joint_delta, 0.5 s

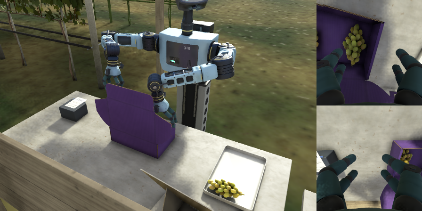R joints 85 81 -78 130 88 -90 -41, 395 -295 199, 15 0 -99, 0 100 0, 49, tips 19 -33 131, 19 33 131, -19 33 131, -19 -33 131. L joints 100 19 -107 82 102 -87 -17, 490 79 148, -9 13 -99, -21 97 15, 102, tips 19 59 131, 19 -59 131, -19 -60 131, -19 59 131. Torso joints 697. Base. Camera 1341 543 856, -73 -42 -53, -49 87 -1

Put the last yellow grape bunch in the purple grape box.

R501501501499501498499501t500500500i500500499m500500499r500500500 L513717445505516504598499t500500500i500500500m500501500r500500500 T499 B500500500
